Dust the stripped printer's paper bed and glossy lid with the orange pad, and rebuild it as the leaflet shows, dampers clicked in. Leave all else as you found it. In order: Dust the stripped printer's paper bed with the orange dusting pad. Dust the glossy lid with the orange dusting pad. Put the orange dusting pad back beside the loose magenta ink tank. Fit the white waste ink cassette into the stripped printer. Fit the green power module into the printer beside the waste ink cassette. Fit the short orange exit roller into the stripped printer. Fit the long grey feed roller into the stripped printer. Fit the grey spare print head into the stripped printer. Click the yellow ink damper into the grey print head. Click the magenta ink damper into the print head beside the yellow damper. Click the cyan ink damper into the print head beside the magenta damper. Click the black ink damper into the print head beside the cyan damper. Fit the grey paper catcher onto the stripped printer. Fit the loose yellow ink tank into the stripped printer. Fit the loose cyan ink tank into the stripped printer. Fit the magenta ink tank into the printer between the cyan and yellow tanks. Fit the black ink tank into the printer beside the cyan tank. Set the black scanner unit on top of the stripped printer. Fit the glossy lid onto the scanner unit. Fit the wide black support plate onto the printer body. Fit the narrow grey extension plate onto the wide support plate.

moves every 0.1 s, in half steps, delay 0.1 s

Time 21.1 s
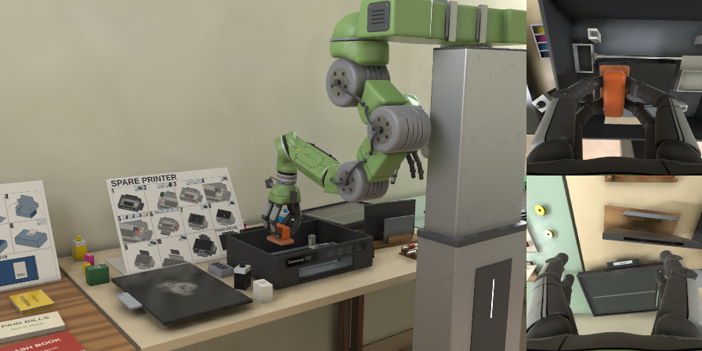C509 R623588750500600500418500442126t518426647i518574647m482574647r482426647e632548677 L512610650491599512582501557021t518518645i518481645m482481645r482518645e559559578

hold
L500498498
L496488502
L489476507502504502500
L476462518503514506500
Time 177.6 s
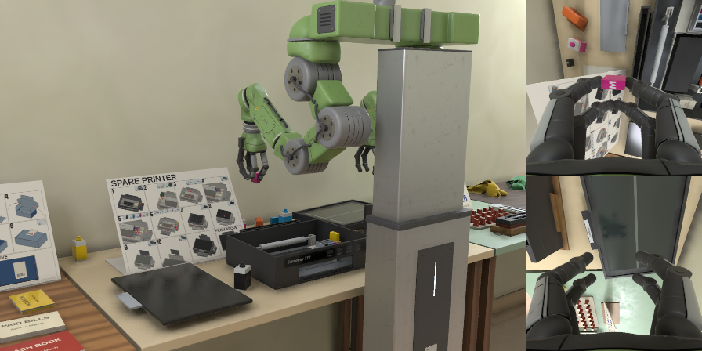C509 R599586783500600500442500582059t518463646i518537646m482536646r482463647e608551711 L492578693497598522559520422026t519520646i518478646m482495641r482506641e529551620

L599548475498506498500
L597552473500504496500
L595554473500504496500t500481492i501527490r500490495
L593558470500504496500i501527490
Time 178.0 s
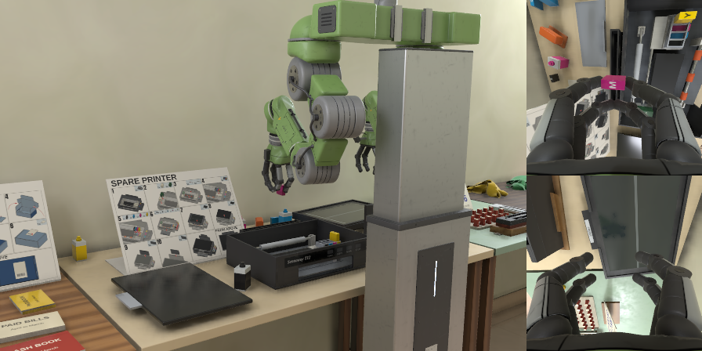C509 R600586783500600500442500582059t518463646i518537646m482536646r482463647e608551711 L514588688498598522555519419026t519520646i518478646m482495641r482506642e535557604

L591560468501502494500m500509495
L591560468501500494500i501527489
L591560470501500494500i501527489
L587560470501500494500
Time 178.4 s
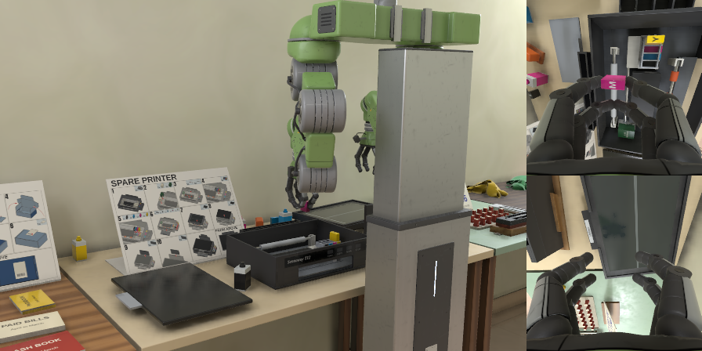C509 R600586783500600500442500582059t518463646i518537646m482536646r482463647e608551711 L533600682501598522555518418026t519520646i518478646m482495641r482506641e530559593

L575552475501500494500
L560544479
L539530488500500496500
L523522492
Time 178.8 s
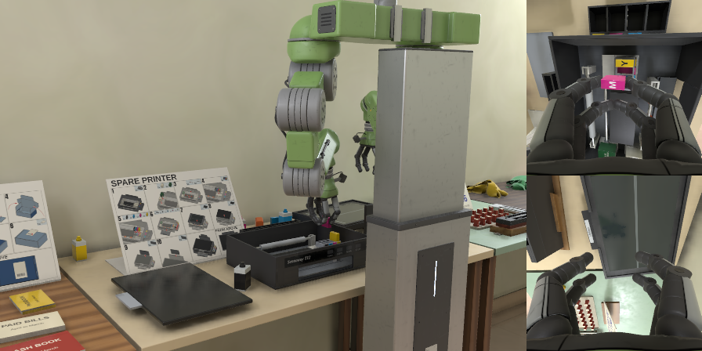C509 R600586783500600500442500582059t518463646i518537646m482536646r482463647e608551711 L546610677503598522556517419026t519520646i518478646m482495641r482506641e524560590

L511512495
L504508496
hold
L500500498
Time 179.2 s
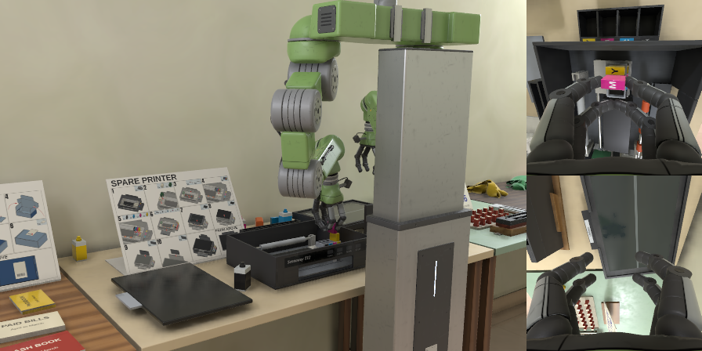C509 R600586783500600500442500582059t518463646i518537646m482536646r482463647e608551711 L549613677504598522556516418026t519520646i518478646m482495641r482506641e523560590

hold
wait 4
L496506498
L492516497500498500500e502510496
L494528497
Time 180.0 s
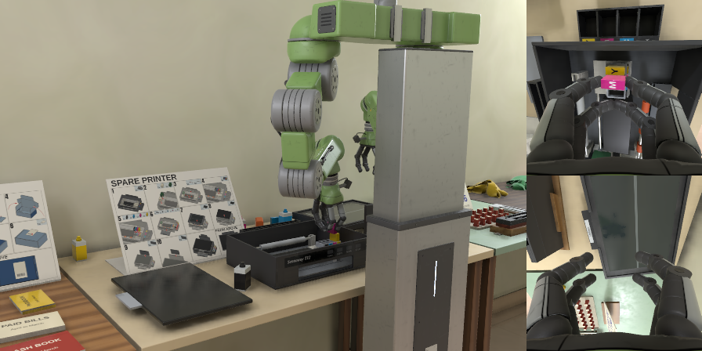C509 R600586783500600500442500582059t518463646i518537646m482536646r482463647e608551711 L549614676504598522556516418026t519520646i518478646m482495641r482506641e523561590

L498534498
L500532498
L500524498
L500514498
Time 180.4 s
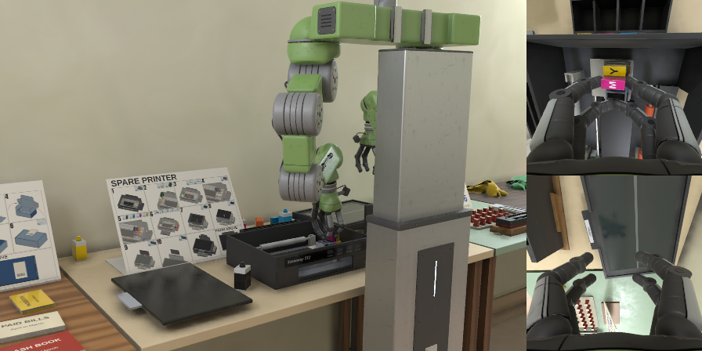C509 R600586783500600500442500582059t518463646i518537646m482536646r482463647e608551711 L548621676504598521556516419026t519520646i518478646m482495641r482506641e523563589

L500508498
hold
hold
L500504498t499477490i501533485m500515492r500485492
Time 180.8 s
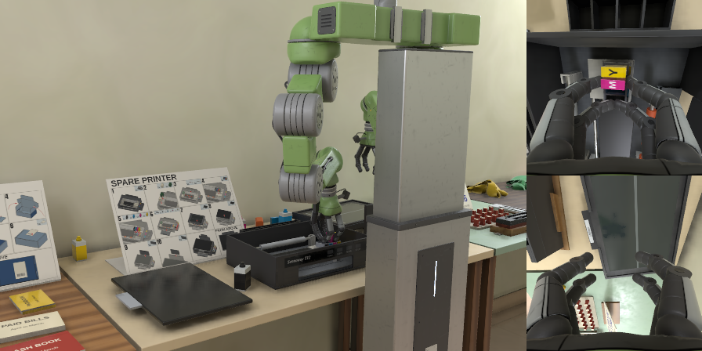C509 R600586783500600500442500582059t518463646i518537646m482536646r482463647e608551711 L548622677504597522556516419026t519520646i518478646m482495641r482506641e523563589

L500506496t499466481i501547471m500529480r500471479
L500512496t500462478i501551466m500533475r500467475e498512498
L499516494t500461477i501552465m500533474r500466474
L499522494t500462478i501552465
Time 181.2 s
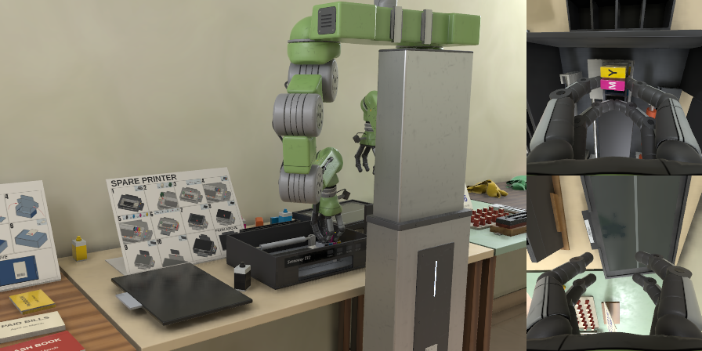C509 R600586782500600500442500582059t518463646i518537646m482536646r482463647e608551711 L549623677504597523557516419025t518519645i518478646m482496641r482505641e523565589

L497526494t500463478
L497528494498500502500
L497528494
hold
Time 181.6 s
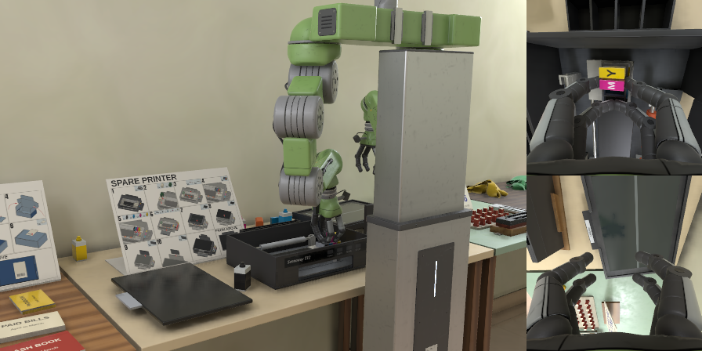C509 R600586782500600500442500582059t518463646i518537646m482536646r482463647e608551711 L549623676505597524557517419025t518518645i518477645m482496641r482505641e523565588

hold
hold
L496518496
L496508498
L498502498e501510510
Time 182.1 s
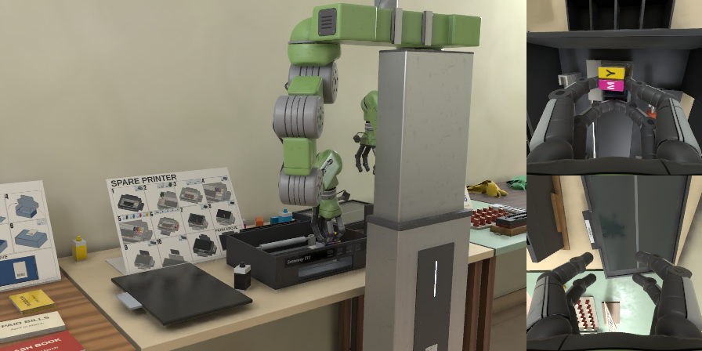C509 R600586782500600500442500582059t518463646i518537646m482536646r482463647e608551711 L549623676505597524557517419025t518518644i518477646m482496641r482505641e523565588

Re500498500 L498494500e501514510
L498490500
L500488500
hold
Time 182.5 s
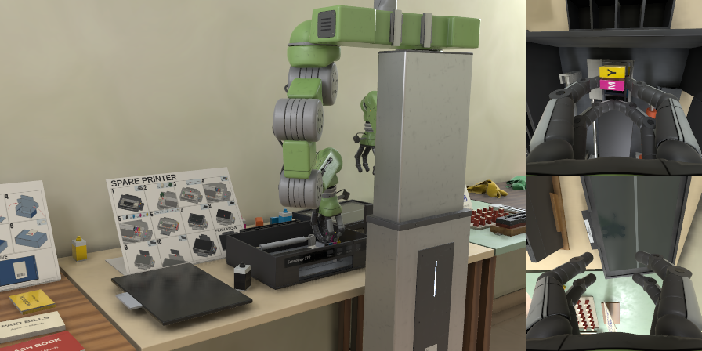C509 R600586783500600500442500582059t518463646i518537646m482536646r482463647e608551711 L548622676504597522557516419025t518519645i518478646m482496641r482505641e523566589

L500494498
hold
hold
hold
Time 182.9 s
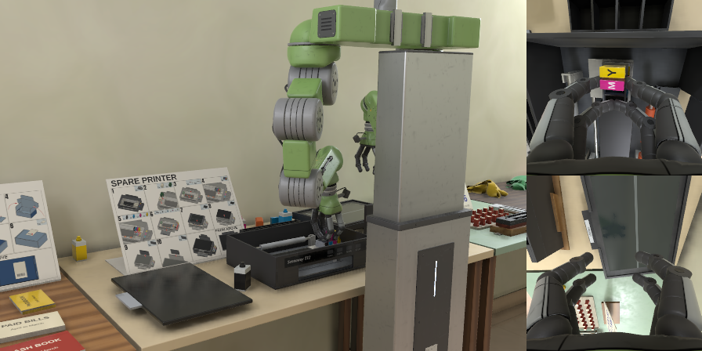C509 R600586783500600500442500582059t518463646i518537646m482536646r482463647e608551711 L548621676504597522557516419025t518519645i518478646m482496641r482505641e523566589

L500506500t500480491i500531487m500519489r500481489
L500510500t500499500i500501500m500501500r500499500
Lt500501500i500499500m500499500r500501500
L500502498t500501500i500499500m500499500
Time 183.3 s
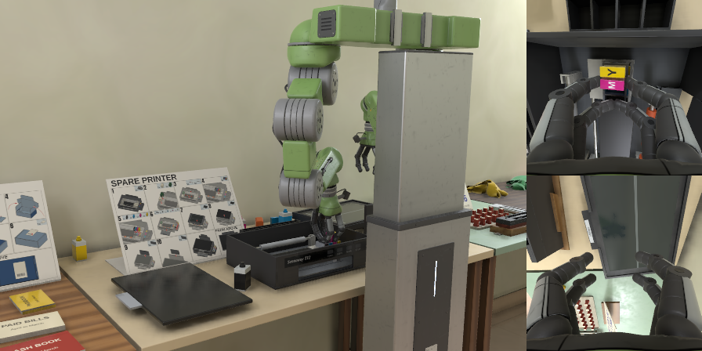C509 R600586783500600500442500582059t518463646i518537646m482536646r482463647e608551711 L548622677504597522556516419029t518521646i518476647m482494642r482507642e523566589

Lt500501499i500499499m500499499r500501499
Lt500501500i500498500m500499500r500502500
Lt500509500i500492500m500485503r500515503
Lt500512501i500491500m500480504r500520504
Lt500508501i500495500m500481504r500518504
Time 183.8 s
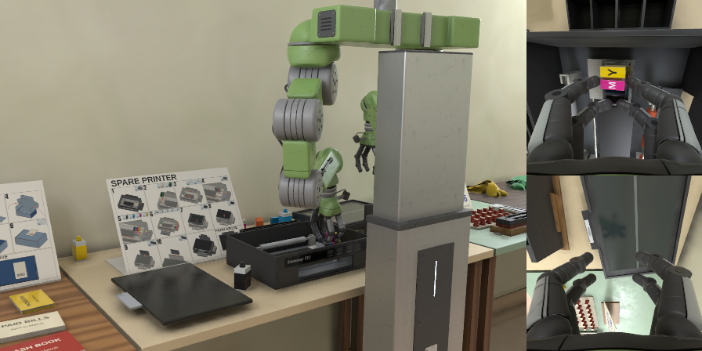C509 R600586783500600500442500582059t518463646i518537646m482536646r482463647e608551711 L548622677504597522556516419044t518530646i518469646m482482644r482516643e523566589

Lt500502501i500499500m500488502r500518504
Lm500493501r500519504
Lr500521504
Lr500522504
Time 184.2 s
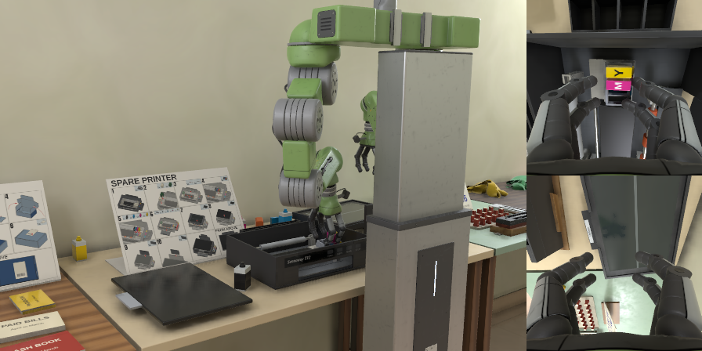C509 R600586783500600500442500582059t518463646i518537646m482536646r482463647e608551711 L548622677504597522556516419048t518532647i518468646m482470646r482523644e523566589

Lr500522503
Lt500497499r500523503
Lr500509504
Lr500491502
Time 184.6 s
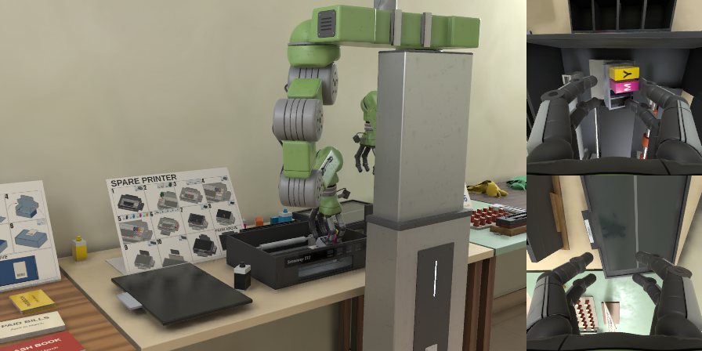C509 R600586783500600500442500582059t518463646i518537646m482536646r482463647e608551711 L548622677504597522556516419050t518534647i518468646m482469646r482525644e523566590

hold
Lt500498500r500494502
Lt500499500r500496501
Lr500497501
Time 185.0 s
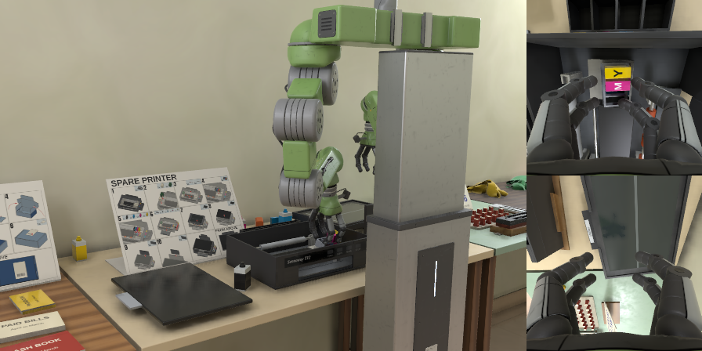C509 R600586782500600500442500582059t518463646i518537646m482536646r482463647e608551711 L549622677504598522556516419047t518531646i518468646m482469646r482514645e523566590

Lr500496501
Lr500496501
Lr500495501
Lr500495500
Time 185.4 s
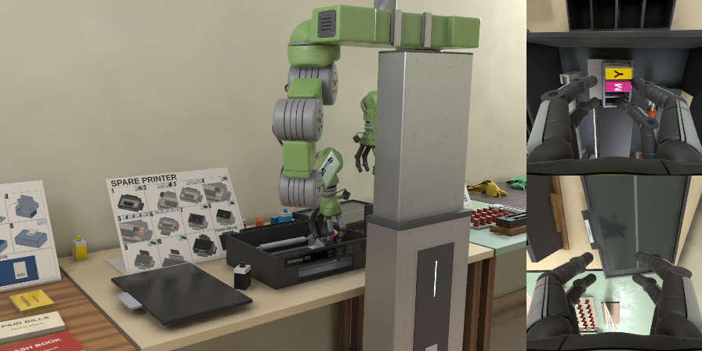C509 R600586783500600500442500582059t518463646i518537646m482536646r482463647e608551711 L548622677504597522557516419047t518531646i518468646m482469646r482510647e523566589

Lr500494500
Lr500494500
Lr500494500
hold
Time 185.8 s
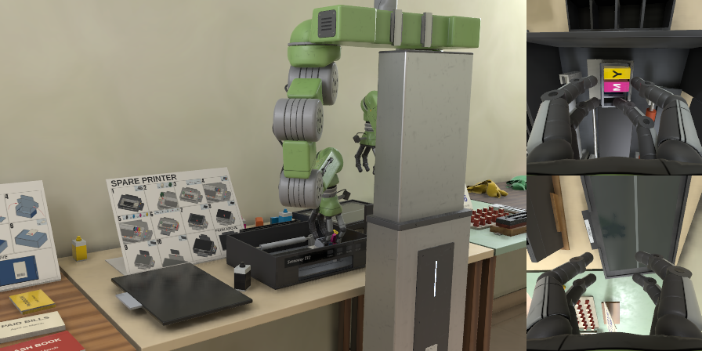C509 R600586783500600500442500582059t518463646i518537646m482536646r482463647e608551711 L549622677504597522557516419047t518531646i518468646m482469646r482505648e523566589

hold
hold
L500494496501498512500
L503486494500496522500
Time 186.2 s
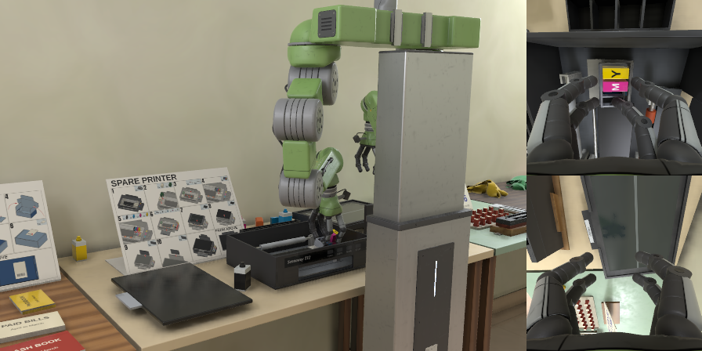C509 R600586783500600500442500582059t518463646i518537646m482536646r482463647e608551711 L548622676503598522557516419047t518531646i518468646m482469646r482504648e523566589

L507486495499496528500
L507490493502496526500
hold
L502498496499500506500
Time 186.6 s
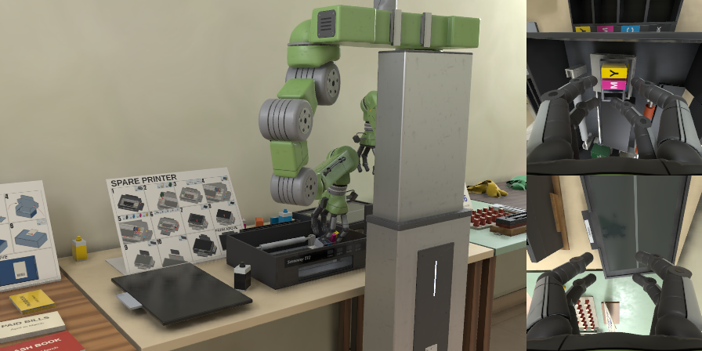C509 R600586783500600500442500582059t518463646i518537646m482536646r482463647e608551711 L549620675485596523555527421047t518531646i518468646m482469646r482502648e519566595

L502500498500500502500
hold
hold
hold
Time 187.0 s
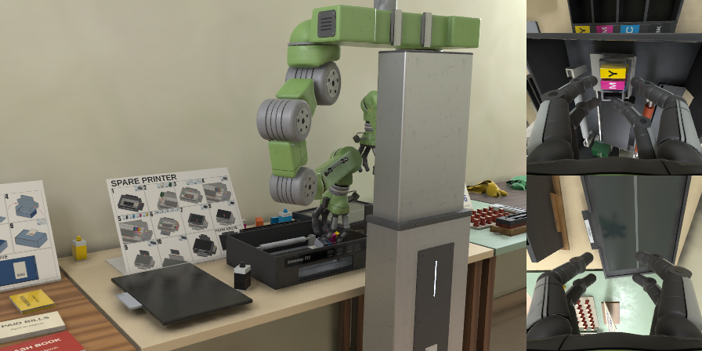C509 R600586783500600500442500582059t518463646i518537646m482536646r482463647e608551711 L549620676484596522555528421047t518531646i518468646m482469646r482502648e519566596

hold
hold
L498500496
hold
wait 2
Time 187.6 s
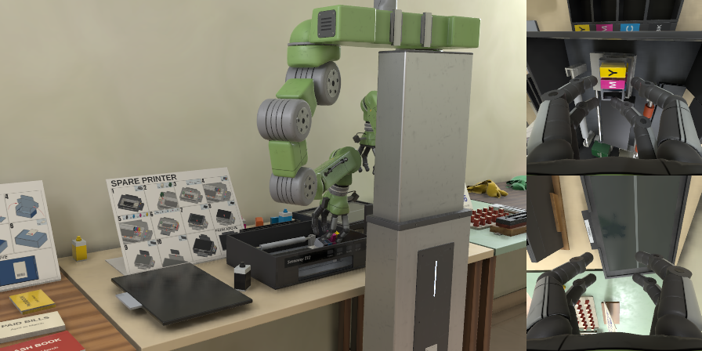C509 R600586783500600500442500582059t518463646i518537646m482536646r482463647e608551711 L549620675484596522555528421047t518531646i518468646m482469646r482502648e519566596

Lt500495500i500505500m500505500r500516499
Lt500489500i500511500m500510500
Lt500489500i500512500m500511500
Lt500499500i500502500m500502500r500503499
Lt500495497i500511496m500510496r500476493
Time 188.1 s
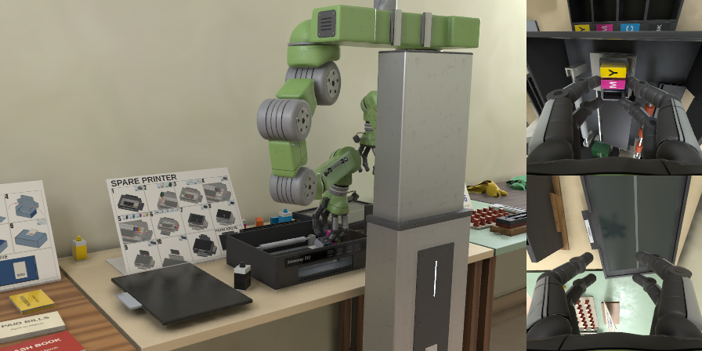C509 R600586783500600500442500582059t518463646i518537646m482536646r482463647e608551711 L549620675484596522555528421030t518522646i518476647m482477646r482516646e519566596

Lt500486493i500523490m500521491r500465485
Lt500480492i500529487m500527488r500464482
Li500527488m500519491r500478487
Lt500479492i500528488m500521491r500478487
